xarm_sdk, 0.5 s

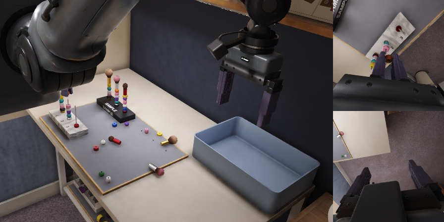R 344 -408 485, 0 0 -100, 0 -100 0, 94. L 317 416 170, -1 0 -100, -87 -50 1, 19. Base. Camera -151 -746 792, 57 66 -49, 78 -62 7
right.set_servo_cartesian([344.4, -408.5, 485.2, -179.9, -0.1, 0.0])
right.set_gripper_position(850)
left.set_servo_cartesian([317.4, 415.5, 170.3, 179.7, 0.1, -60.2])
left.set_gripper_position(168)
base.move(0.0, 0.0, 0.0)

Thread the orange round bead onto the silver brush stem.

right.set_servo_cartesian([344.4, -408.6, 485.2, -180.0, 0.0, 0.0])
left.set_servo_cartesian([320.5, 422.6, 166.2, 179.9, 0.2, -60.2])
left.set_gripper_position(140)
base.move(0.0, 0.2, 0.0)
